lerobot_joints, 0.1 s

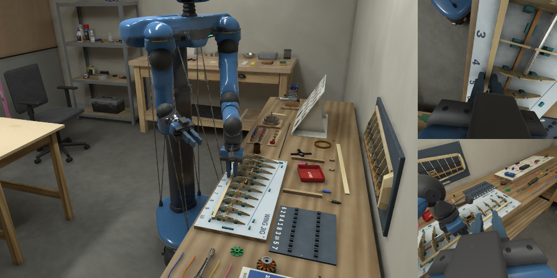R joints 33 -16 144 34 -66 -28, 467 -330 204, 94 0 -34, 0 -100 0, 23. L joints -42 49 47 0 -96 165, 539 -198 34, 0 0 -100, 84 54 0, 17. Torso joints 627. Base. Camera 1448 -1096 752, -70 59 -40, 65 76 -2
{"right_j1.pos": 32.6, "right_j2.pos": -15.6, "right_j3.pos": 144.0, "right_j4.pos": 33.6, "right_j5.pos": -65.7, "right_j6.pos": -27.5, "right_grip.pos": 24, "left_j1.pos": -42.0, "left_j2.pos": 49.0, "left_j3.pos": 47.0, "left_j4.pos": 0.1, "left_j5.pos": -96.0, "left_j6.pos": 164.7, "left_grip.pos": 18, "t1.pos": 627.2, "forward.pos": 0.0, "left.pos": 0.0, "turn_left.pos": 0.0}

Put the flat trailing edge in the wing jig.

{"right_j1.pos": 32.6, "right_j2.pos": -15.6, "right_j3.pos": 144.0, "right_j4.pos": 33.6, "right_j5.pos": -65.7, "right_j6.pos": -27.5, "right_grip.pos": 24, "left_j1.pos": -41.8, "left_j2.pos": 49.2, "left_j3.pos": 50.8, "left_j4.pos": 0.1, "left_j5.pos": -99.9, "left_j6.pos": 164.6, "left_grip.pos": 43, "t1.pos": 627.2, "forward.pos": 0.0, "left.pos": 0.0, "turn_left.pos": 0.0}
